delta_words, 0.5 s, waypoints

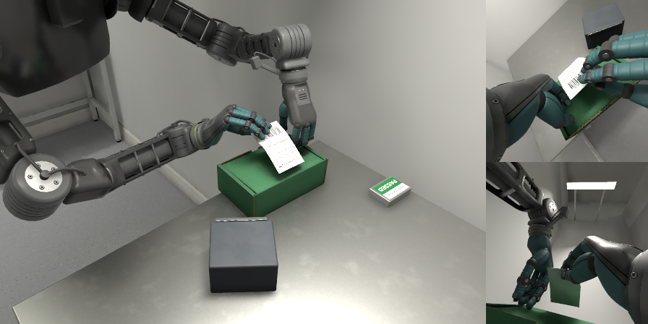R 47 480 762, 95 16 -26, 10 -97 -24, 0, tips 16 43 124, 22 53 126, 4 54 126, -12 51 121. L 105 531 806, -16 96 24, -45 -29 85, 19, tips 15 -32 124, 21 -69 127, 4 -63 126, -12 -61 122. Camera 630, 0 60 80, 100 0 0

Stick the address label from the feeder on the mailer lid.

R left 4 down 37 away 7 tipaway 1 cw 3 tipright 2t502518493i498487494m500495498r500500500 L right 20 up 14 near 42 cw 2 close 5t500500500i500508498m500503499r500500500
